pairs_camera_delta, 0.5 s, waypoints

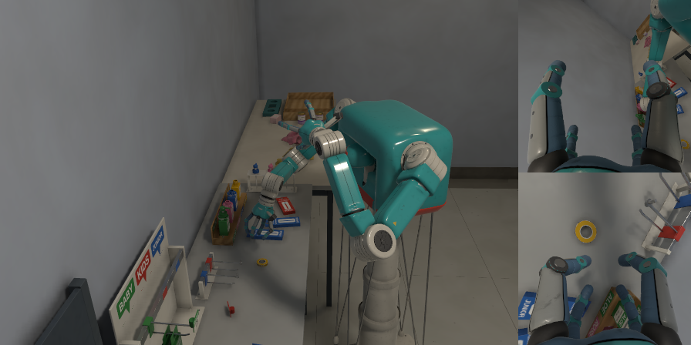R -12 238 1909, -29 93 21, -89 -35 31, 54, tips 0 -34 123, 34 0 123, 0 34 123, -34 0 123. L 137 -147 1545, -27 -34 90, 95 5 30, 126, tips 0 73 123, 73 0 123, 0 -73 123, -73 0 123. Base. Camera 1956, -5 -90 -43

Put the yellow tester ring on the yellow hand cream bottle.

R: position x=+19 y=+76 z=-14 rotation rx=+12.0 ry=+6.1 rz=-18.2 grip=+1 thumb thumb_x=+0 thumb_y=+0 thumb_z=+0 index index_x=+0 index_y=+0 index_z=+0 middle middle_x=+0 middle_y=+0 middle_z=+0 ring ring_x=+0 ring_y=+0 ring_z=+0 | L: position x=+0 y=+0 z=+0 rotation rx=+0.0 ry=+0.0 rz=+0.1 | base forward=+0 left=+0 turn_left=+0.0
